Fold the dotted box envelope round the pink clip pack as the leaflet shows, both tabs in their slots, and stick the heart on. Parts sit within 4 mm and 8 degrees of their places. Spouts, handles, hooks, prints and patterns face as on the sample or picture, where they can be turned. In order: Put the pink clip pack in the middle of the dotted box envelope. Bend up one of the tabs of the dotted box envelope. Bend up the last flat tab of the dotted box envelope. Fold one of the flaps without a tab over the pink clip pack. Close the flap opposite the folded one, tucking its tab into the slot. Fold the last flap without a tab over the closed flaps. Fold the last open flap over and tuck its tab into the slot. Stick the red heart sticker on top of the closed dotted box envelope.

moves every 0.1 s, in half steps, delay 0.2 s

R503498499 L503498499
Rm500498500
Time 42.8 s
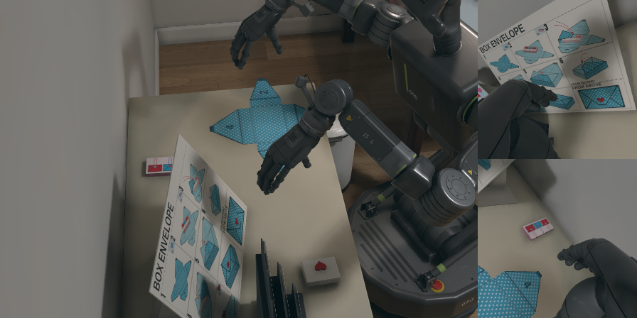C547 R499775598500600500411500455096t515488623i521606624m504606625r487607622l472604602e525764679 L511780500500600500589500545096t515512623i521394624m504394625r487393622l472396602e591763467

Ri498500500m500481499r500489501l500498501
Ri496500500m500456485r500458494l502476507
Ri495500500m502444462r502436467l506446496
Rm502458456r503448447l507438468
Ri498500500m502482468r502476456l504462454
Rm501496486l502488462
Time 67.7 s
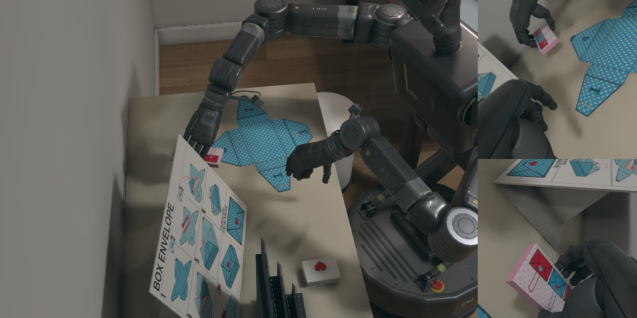C547 R460816554463592510476500403052t515515624i521583626m504582626r488577622l472579609e509776644 L527812527495600501597505476049t515498624i516411623m506456574r490460566l479461560e600786460

R597500555500572500500 Lt501491487i501510494
R596500557500570500500 Lt501489493i501508498
R596502557501570498500e496484483 Lt500491498i500505500
R594504556501570498500e494480472 Lt500497499i501504499r500500499
R589506552503570499500e492478460 Lt499503500i500501500r500499500
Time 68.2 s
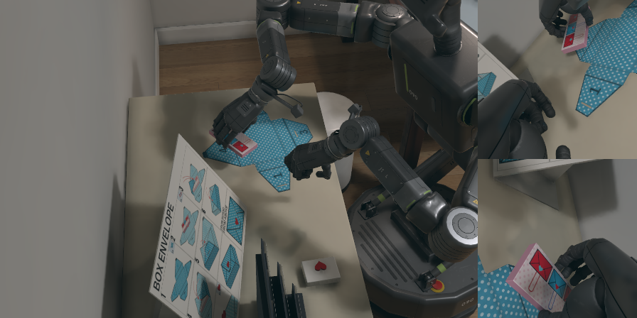C547 R484817568474593527426499433052t515515624i521583626m504582626r488577622l472579609e510776651 L527812527495600501597505476023t517480607i517429607m506456574r490460566l479461560e600786460

R573514544503556497500e495476464 Lt501500500r500499500
R544526526503532497500e497474480 Lr500500501
R521536513e500482485 Lt501496500
R507538503e499492491 Lt500496499i501505499m500500499r500500499l500500499
R504530501e498500493 Lt500499500i500500501m500501500r500500499l500499500
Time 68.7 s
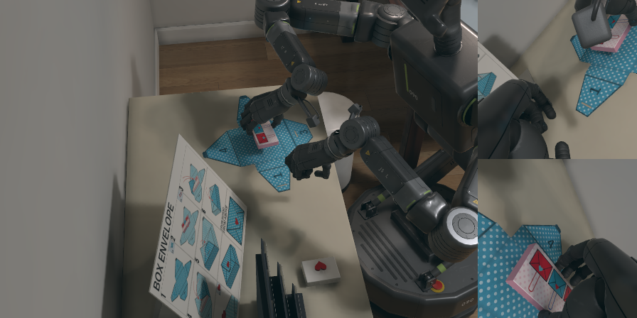C547 R501821579489593535404499471052t515515624i521583626m504582626r488577622l472579609e509770646 L527812527495600501597505476019t517477606i517431607m506456574r490460566l479461560e600786460

R502514501 Li500499500m500500501l500500501
R502504501 Lm500500501l500500501
hold
hold
hold
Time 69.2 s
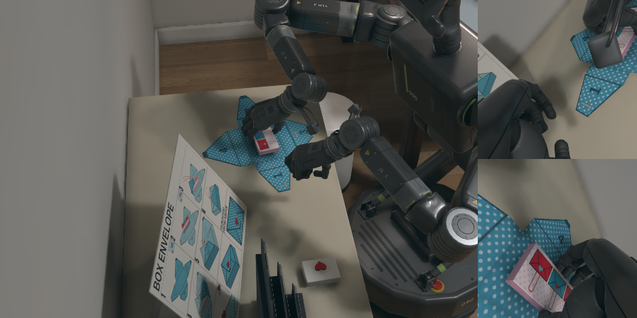C547 R501827579489593536404500471052t515515624i521583626m504582626r488577622l472579609e509770645 L527812527495600501597505476017t517476606i517431607m506457575r490460566l479461560e600786460

hold
hold
hold
L501498503
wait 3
R503506499499498502500
R501514496
R501518496500498500500
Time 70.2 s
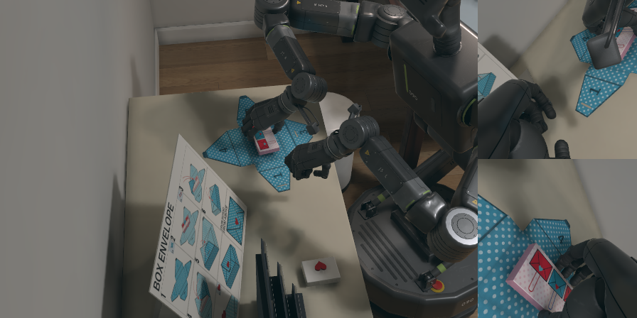C547 R501827579490593536404500471052t515515624i521583626m504582626r488577622l472579609e509770645 L527812527495600501597505476018t517476606i517431607m506457575r490460566l479461560e600786460

R501512498t500510499i500496500m500493499
R503506499t500503500i500499500m500498500
Rt500499500i500501500m500501500r500501500l500501500
Rt500499500i500501500m500501500r500502500l500502500
Rt500499500i500502500m500502500r500503500l500503500
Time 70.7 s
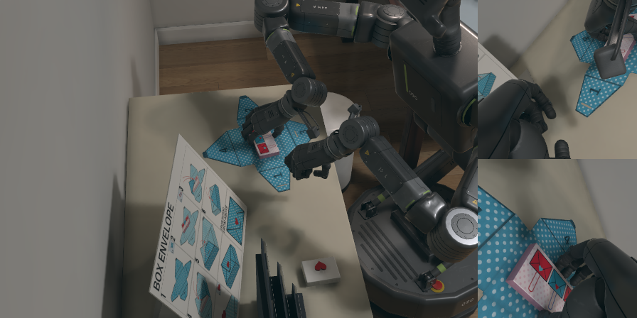C547 R501830578489593536405500470053t515514624i521583626m504582626r488577622l472579609e509772644 L527812527495600501597505476018t517476606i517431607m506457575r490460566l479461560e600786460

Rt500498500i500503500m500502500r500503500l500503500
Rt500493500i500506500m500506500r500507500l500507500
Rt500492500i500506500r500510500l500510499
Ri500503500
Ri500499500
Ri500499500l500501500
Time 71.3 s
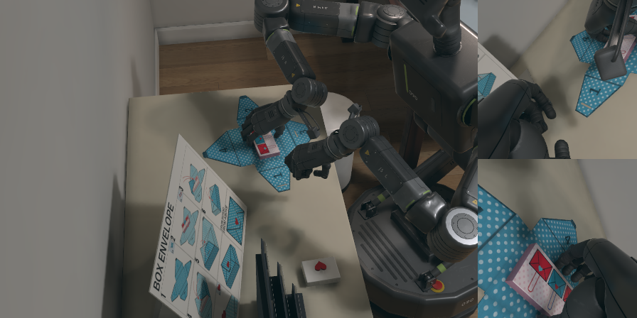C547 R501830578489593536405500470067t515507625i521590626m504589626r488585622l472588609e509772644 L527812527495600501597505476018t517476606i517431607m506457575r490460566l479461560e600786460

hold
hold
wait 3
R502476501
R502454501
R502438501
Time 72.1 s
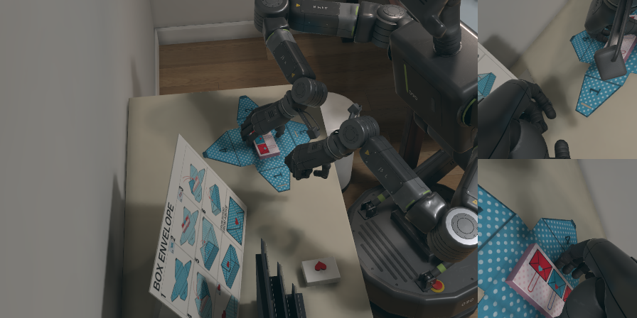C547 R501830578489593536405500470070t515504625i521589626m504590626r488590622l472592608e509772644 L527812527495600501597505476018t517476606i517431607m506457575r490460566l479461560e600786460

R502442501e506460500
R502462501e505468498
Re503482499
hold
L502498501
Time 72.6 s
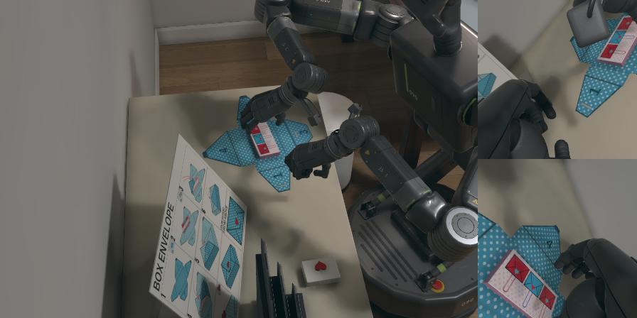C547 R501819578489593536405500470070t515504625i521589626m504590626r488590622l472592608e510764645 L527812527495600501597505476018t517476606i517431607m506457575r490460566l479461560e600786460

hold
Ri500501500m500499499
Rt500496500i499505500m500485495r500493499l500498501
Rt500490500i497511500m501465480r500472491l502482502
Rt500486499i495513498m502459463r501454467l506455491
Rt500488498i496510497m502470459r502460452l507449465
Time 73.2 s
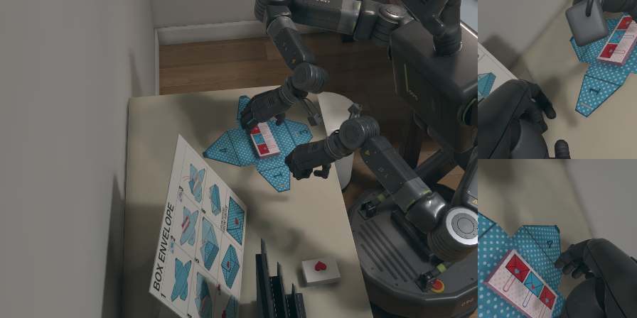C547 R501819578489593536405500470070t515503625i520591626m504586624r488588621l472591608e510764645 L527812527495600501597505476018t517476606i517431607m506457575r490460566l479461560e600786460

Rr502481458l504469453
Rr501496477l501491462
Rm500499494l499502482
Rm500500495r500499497l500501496
Rr500500498l501500498
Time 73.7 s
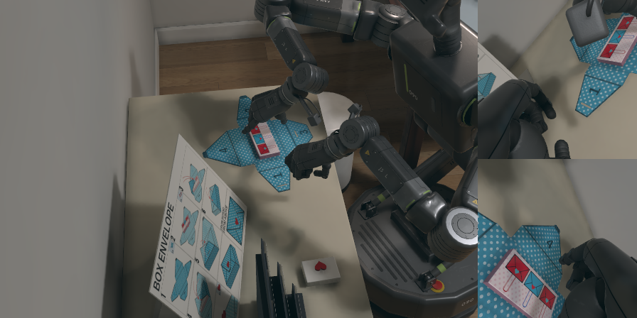C547 R501819578489593536405500470069t515488623i516601625m506543579r490541570l479538566e510764645 L527812527495600501597505476018t517476606i517431607m506457575r490460566l479461560e600786460

Rl501500499
hold
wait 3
R495500524497480497500t500508502i500499500 L488506525
R487504549493456491500t500514502i500493500 L472514554
R481508576489436485500t500515500i499490500 L459522583
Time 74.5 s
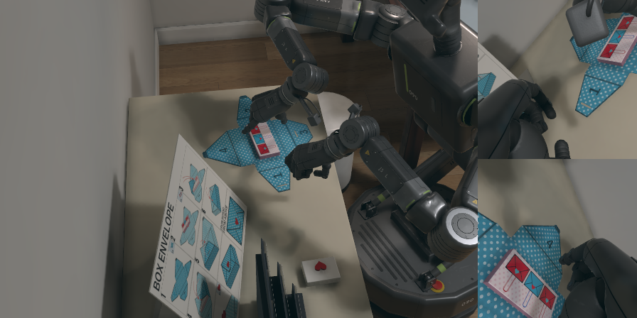C547 R501819578489593536405500470069t515488623i516601625m506543574r490540566l479539560e510764645 L527812527495600501597505476018t517476606i517431607m506457575r490460566l479461560e600786460

R479510586486426482500t500513494 L453522593499500497500
R479508586485424483500t500511488i500491491 L453524593e421504570
R478508577484428485500t500511484i500489485 L454522583e432502568
R478508573486432486500t501510487i501489483 L457520578500500500500e441504567
R479506569488436487500t501512493i501491490 L461520573e448508568
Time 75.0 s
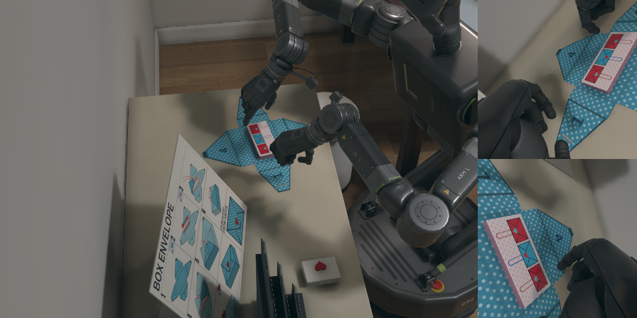C547 R496821594486597521432506427042t515508619i515588624m506543574r490540566l479539560e525771681 L517818546497600501597503476018t517476606i517431607m506457575r490460566l479461560e583788473

R480506567488438487500t501510497i502490496 L463520573500500500500e451508569
R479506569488436487500t501510499i501491499 L464522570e458508567
R478506571488434487500 L465522568500500500500
R480508567488434487500t500503500 L473526552
R482512562488432487500t499495500i500498499r500500499l500500499 L486538531
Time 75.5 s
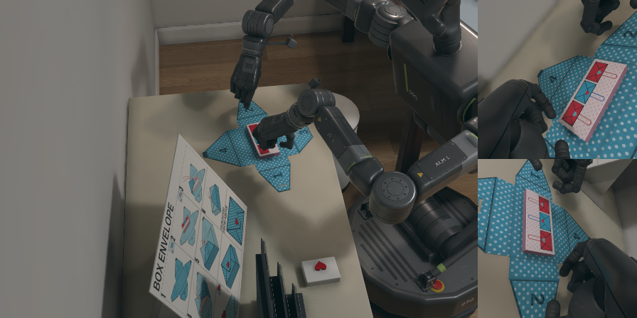C547 R491824612491600503482502402017t517524606i517570608m506543574r490540566l479539560e542776697 L506824565498600500597502476018t517476606i517431607m506457575r490460566l479461560e570789490

R486524546489444489500t499496500i500498500 L496540509
R492540525t500501500i500498500 L502532501
R498542510t501503500 L503518499
R503522503500498500500t501501500r500500501l500500501
R502506501t501502499i501496499m500501499r500500499l500501500 Lt500500501
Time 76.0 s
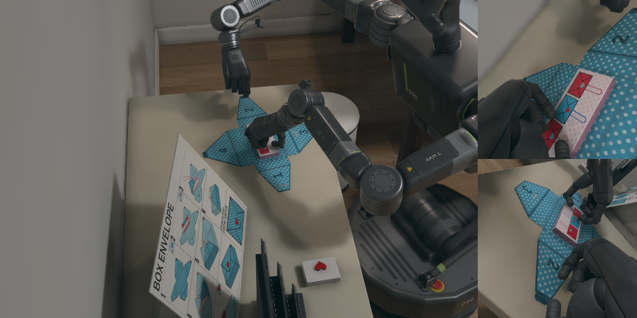C547 R486830625502600492527492404015t516525606i517567608m506543574r490540566l479539559e538777695 L502832572498600500597502476017t517476606i517431607m506457575r490460566l479461560e567794497

Rt500501500i500499500m500501500r500500501 Li500500501
Rt500502500i500498500r500501500
Ri500502501m500500501r500500501
Rl500499501
R503502497i500501500 L503508499t500500502
R504512495 L503510499
R505516493498500499500 L503512499
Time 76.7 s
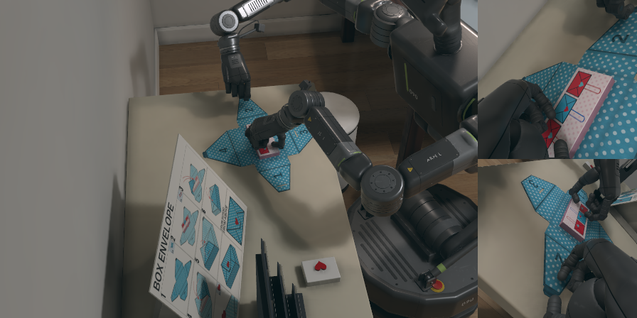C547 R486833625502600492528492404011t517529606i518565608m506544574r490540566l478539559e538777694 L502832572498600501597502476017t517476606i517431607m506457575r490460566l479461560e567794497

R504508491 Li499499501
R504500489
R504496489 Lt501501502
R504498489
hold
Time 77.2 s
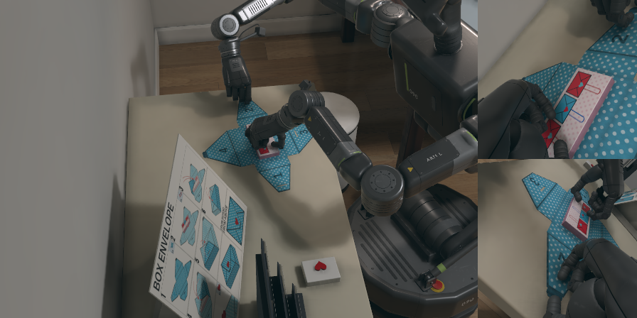C547 R487836624502600492528491404012t517528607i518566608m506544574r490540566l478539560e537778694 L502832572498600501597503476017t516476606i517431607m506457575r490460566l479461560e567794498

hold
hold
Lt502501502
Rt500503498
hold
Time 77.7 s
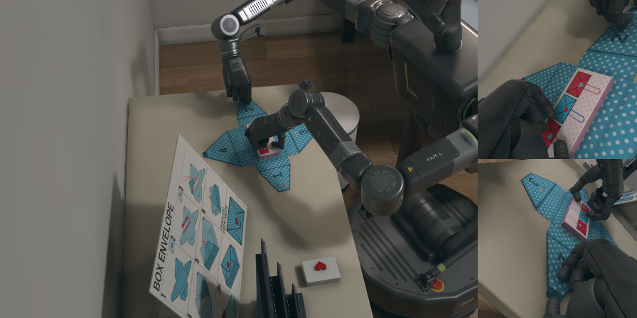C547 R487835624502600492527491404013t518527607i518565607m506544574r490540566l478539560e537778694 L502832572498600501597503476017t516476606i517431607m506457575r490460566l479461560e567794498

Ri499501501
Rt499504498 Lt502501503i499498502
hold
R504498495i499501502
R502498494504500501500t499505497
R502496494506500502500i499502502 Lt503501502
R502496494509500504500 L503514497
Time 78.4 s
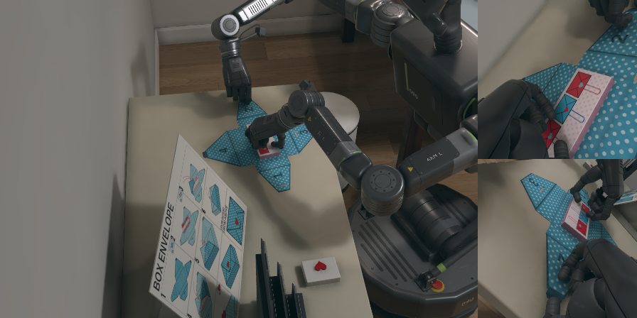C547 R487835624502600491528491404013t517526607i518565607m506544574r490540566l478539560e537778694 L502832572498600501597503476017t516476606i517431608m506457575r490460566l479461560e567794497

R503494493511500504500t500506497
R503494493513500505500t500506497
R503494493514500503500t500506497
R504494491514498503500t500506497i500499499 Li499497501
R504494491514498503500
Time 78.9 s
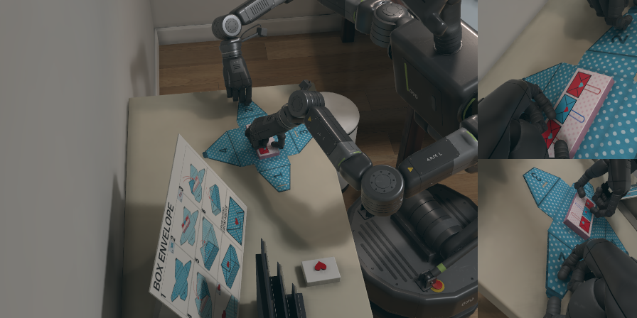C547 R487835624500600499527499404013t517527607i517567609m506544574r490540566l478539560e537777693 L502832572497600501597503476017t517476606i517431608m506457575r490460566l479461560e567794497

R504496491e495490496
R504498491504500501500t500503499
R504498489t500498502
R508498486498500499500t500496503
R505500487494500498500
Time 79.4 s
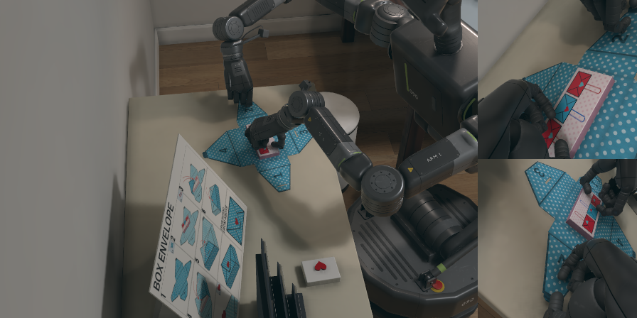C547 R487835622498600508528508404007t517533604i517566608m506544574r490540566l478539560e535776692 L502832572498600501597503476017t517475606i517430608m506457575r490460566l479461560e567794497

R504498491493500497500t500497501
R502498494
hold
R502490501
R500484504504500501500
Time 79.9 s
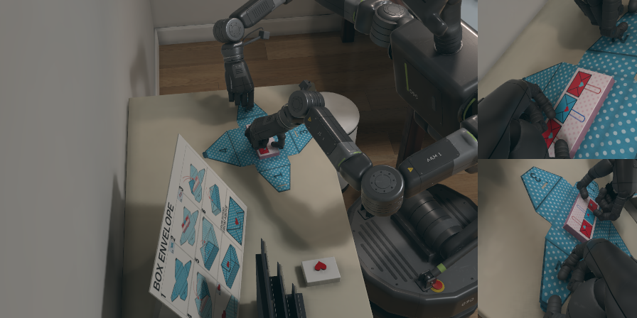C547 R488835620499600504528504404011t517529606i517566608m506544574r490540566l478539560e534776691 L502832572498600501597503476017t517476606i517430608m506457575r490460566l479461560e567794498

R496484516506500502500 Li499499501
R493492523
R495502519494500500500
R498508510483500495500
R501512503475500492500
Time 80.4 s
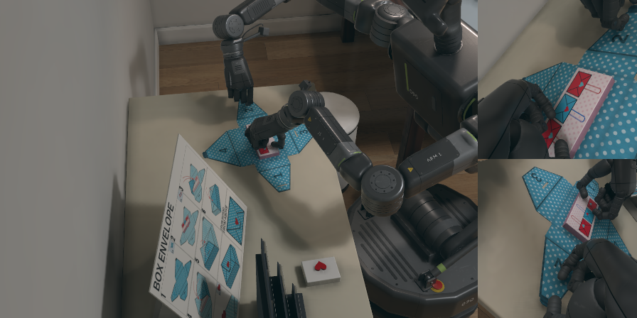C547 R487833622498600507528507404011t517528606i517566608m506544574r490540566l478539560e535776692 L502832572498600501597503476017t517476606i517430608m506457575r490460566l479461560e567794498

R503512499475500492500
R503508493483500495500 Lt502501503
R504502489
R505498487
R504498489
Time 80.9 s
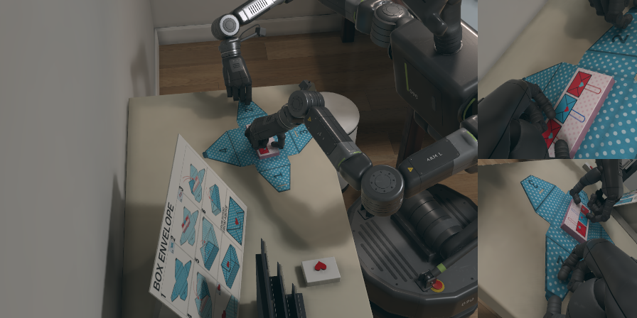C547 R487835623503599490528489405012t517528606i517566608m506544574r490540566l478539560e537777694 L502832572498600501597503476017t517476606i517430608m506457575r490460566l479461560e567794498

R502494494
R503486499
R502480501 Lt501502503
R501478498
R502470494
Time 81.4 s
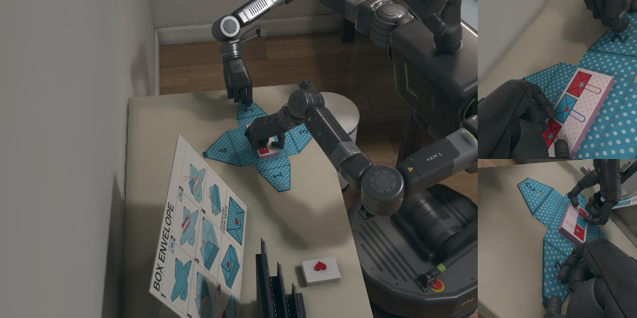C547 R488834621503599489528489405012t517528606i517566608m506544574r490540566l478539560e537777694 L502832572498600501597502476017t517476607i517430608m506457575r490460566l479461560e567794498

R504462491
R504460489
R505462487 Lt501502502
R507468483
R507472481
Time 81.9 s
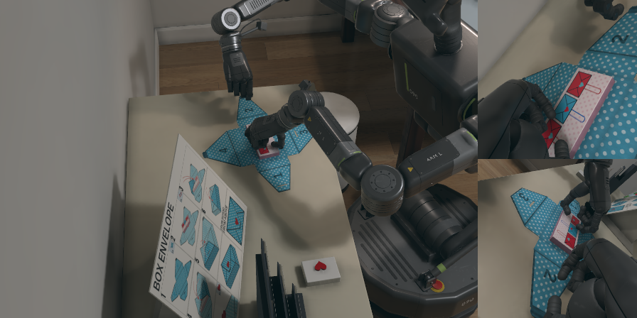C547 R488827620503599489528489405012t517528606i517566608m506544574r490540566l478539560e537776694 L502832572498600501597502476017t517476607i517430608m506457575r490460566l479461560e567794498

R506474479
R506472479
R504476491
R500480506
R497488512 Li500499500
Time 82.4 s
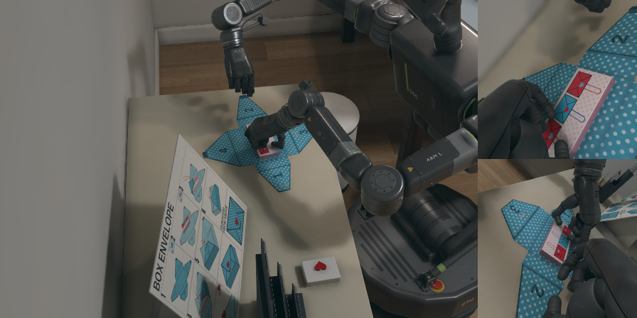C547 R490820615503599489528489405012t517528606i517566608m506544574r490540566l478539560e536775693 L502832572498600501597503476017t517476606i517430608m506457575r490460566l479461560e567794498

hold
Lt501501502
R503498499 Li500500501
hold
R499510508
R492534527504500501500
R489558539506500502500
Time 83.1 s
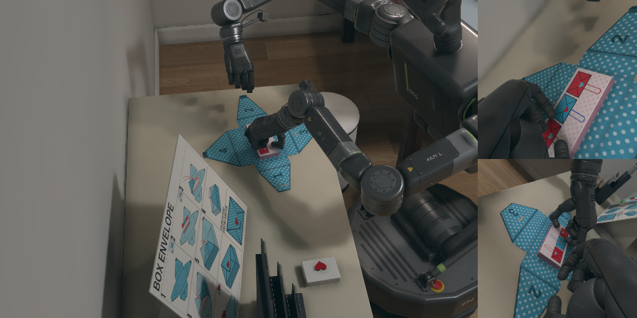C547 R489818616503599489528489405012t517528606i517566608m506544574r490540566l478539560e536775693 L502832572498600501597502476018t517476606i517430608m506457575r490460566l479461560e567794498

R488570541506500502500
R493564529e503504503 Lt501501502
R496552516500500500500
R501532503498500499500
R503514493
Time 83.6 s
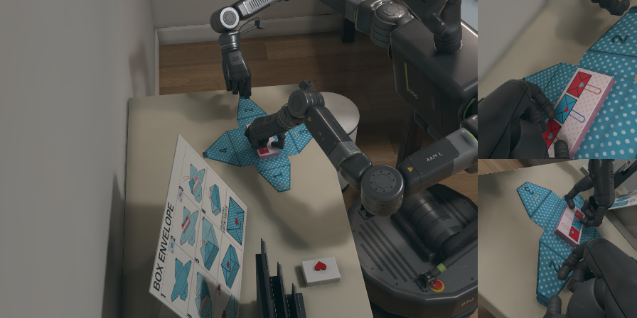C547 R487831624502600492528492404012t517528606i517566608m506544574r490540566l478539560e538777694 L502832572498600501597503476018t517476606i517430608m506457575r490460566l479461560e567794498

R504502491
R504498491
Lt501500501
hold
hold
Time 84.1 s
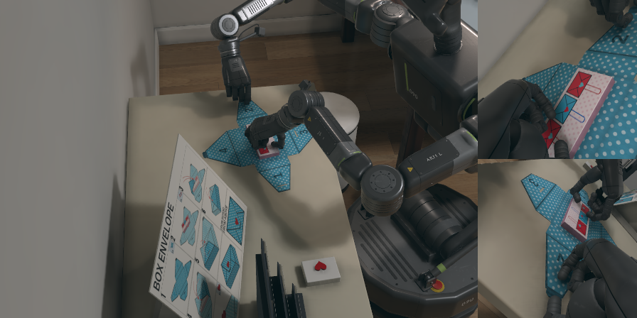C547 R487835624503600491528491404012t517528606i517566608m506544574r490540566l478539560e537777694 L502832572497600501597503476018t517476606i517430608m506457575r490460566l479461560e567794498

R504498495502500501500
R503498493506500502500
R504498491509500504500t501501500
R504498491514500503500t501502500
R506496491516500504500
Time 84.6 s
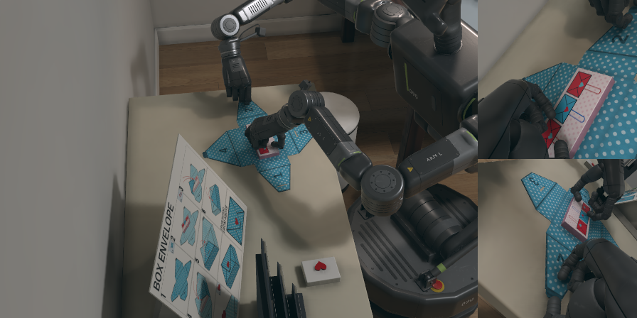C547 R487835623502600494528493404013t517527607i517566608m506544574r490540566l478539560e537777694 L502832572497600501597503476018t517476606i517430608m506457575r490460566l479461560e567794498

R506496491516500504500t500503499
R506496491514500503500
R504496491509500504500t500504499
R504498489506500502500
R505498487
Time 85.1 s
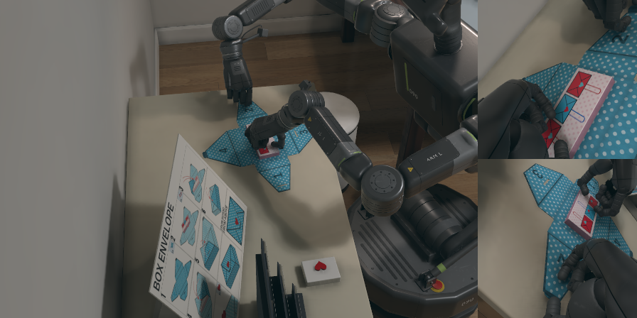C547 R487835623499600505527506404013t517527607i517566608m506544574r490540566l478539560e535776692 L502832572497600501597503476018t517476606i517430607m506457575r490460566l479461560e567794497

R507500488t500503499 Lt501500501
R506498490498500499500 Li499501501
R504500489494500498500
R504500491493500497500
Rt500499500
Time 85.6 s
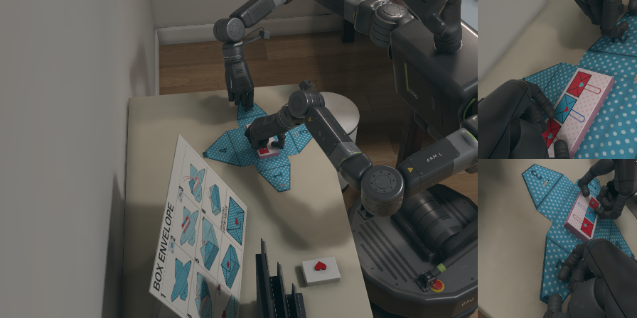C547 R488835620498600506528506404009t517531606i517566608m506544574r490540566l478539560e534776691 L502832572497600501597503476017t517476606i517430607m506457575r490460566l479461560e567794498

R501496498 Lt501499501
R499490502502500501500
R499482508506500502500t500498501
R496484520504500501500
R493490529500500500500
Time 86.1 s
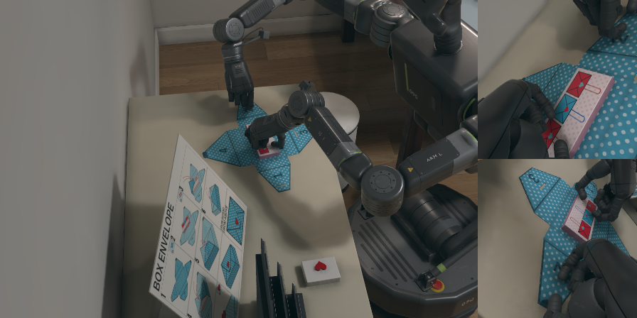C547 R488834619499600504528504404010t517530605i517566608m506544574r490540566l478539560e534776691 L502832572497600501597503476017t517476606i517430607m506457575r490460566l479461560e567794498

R495498524
R498498510
Li499500502
hold
hold
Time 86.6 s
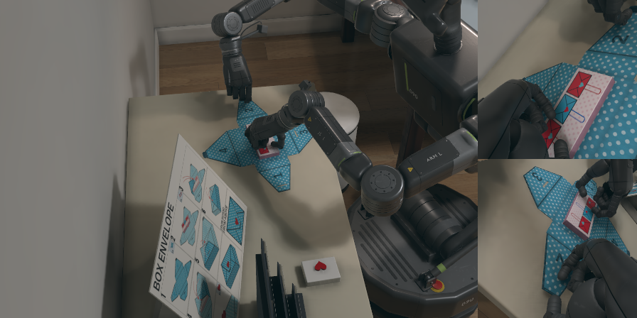C547 R487833624499600505528505404011t517529606i517566608m506544574r490540566l478539560e536776693 L502832572497600501597503476017t517476606i517431607m506457575r490460566l479461560e567794498

hold
hold
R501500498
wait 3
R501504496490500498500
R502508494483500495500
R503512497479500494500 Lt501500501
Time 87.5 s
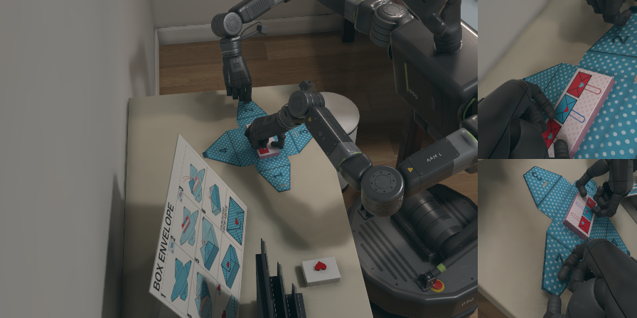C547 R487833624499600504528504404011t517529606i517566608m506544574r490540566l478539560e536776693 L502832572497600501597503476017t517475606i517431608m506457575r490460566l479461560e568794497

R504512495479500494500
R504508491484500496500
R505502487
R505498487
R505498487
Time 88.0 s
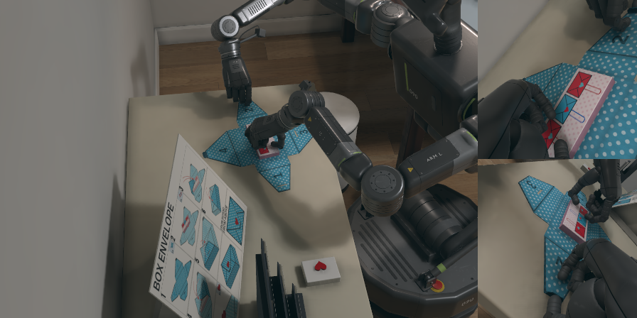C547 R487836622503599489528488405012t518528606i517566608m506544574r490540566l478539560e537778694 L502832572497600501597503476017t517475606i517431608m506457575r490460566l479461560e568794497

R506494490
R506488491
R506482491 Li499499501
R506476491t500504498
R504468489t499504497 Lt501500502
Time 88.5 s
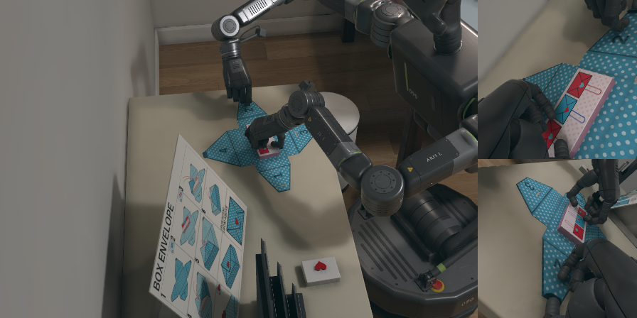C547 R488834621503599489527488405014t518526608i517566608m506544574r490540566l478539560e537778694 L502832572497600501597503476017t517475606i517431608m506457575r490460566l479461560e568794497

R506460485 Lt501501502
R507458483t499506497
R508460480t499506497e498488499
R508468480t500506497e495488496
R507472477 Li500499502
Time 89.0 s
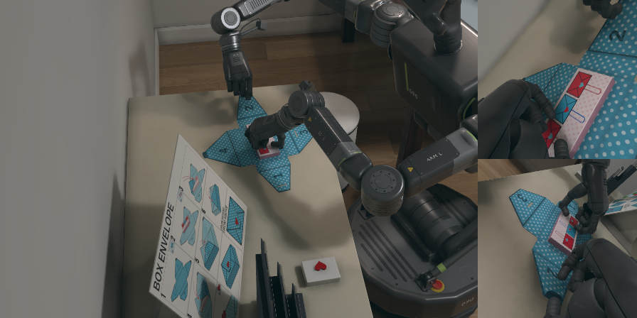C547 R488826619503599488527488405013t517527606i517566608m506544574r490540566l478539560e537777694 L502832572497600501597503476016t517475606i517431607m506457575r490460566l479461560e568794497

R508476475
R508474475t500504500 Li499499502
R504478489t500503501 Lt500502502
R500482504
R500488511t500500501
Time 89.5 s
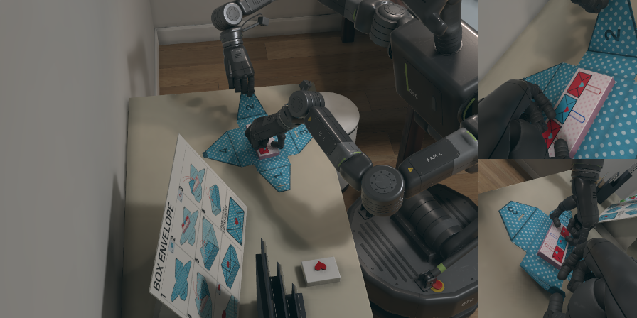C547 R490819614503599488528488405009t517531604i517566608m506544574r490540566l478539560e536775692 L502832572497600501597503476016t517475606i517431608m506457575r490460566l479461560e568794497

R500492504t500498501 Li499498501
Rt500497501
Rt500497501
Li499498502
Lt500503503
